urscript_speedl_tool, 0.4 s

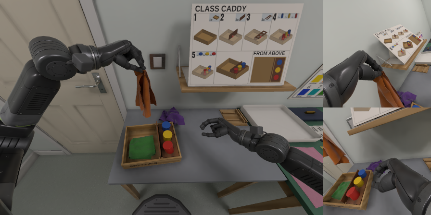R 193 431 294, -81 57 12, 8 -9 99, 19, tips 15 30 125, 24 63 125, 6 63 126, -10 41 66, -21 39 60. L -72 171 380, 57 74 36, -44 64 -63, 0, tips 13 -39 125, 24 -48 125, 6 -53 125, -10 -43 56, -22 -41 51. Base. Head 0 42. Camera 612, 0 70 72, 100 0 0

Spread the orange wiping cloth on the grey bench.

speedl(in_tool([0.000, 0.000, -0.001, 0.00, 0.00, 0.00]), a=5) # right
rq_move(206) # right
set_thumb([0.000, 0.000, 0.000]) # right
set_index([0.000, 0.000, 0.000]) # right
set_middle([0.000, 0.000, 0.000]) # right
set_ring([0.000, 0.000, 0.000]) # right
set_little([0.000, 0.000, 0.000]) # right
speedl(in_tool([0.076, 0.011, 0.006, -0.03, 0.11, 0.13]), a=5) # left
rq_move(255) # left
set_thumb([0.000, 0.000, 0.000]) # left
set_index([0.000, 0.000, 0.000]) # left
set_middle([0.000, 0.000, 0.000]) # left
set_ring([0.000, 0.000, 0.000]) # left
set_little([0.000, 0.000, 0.000]) # left
set_base([0.000, 0.000, 0.000])
set_head([0.00, 0.00])
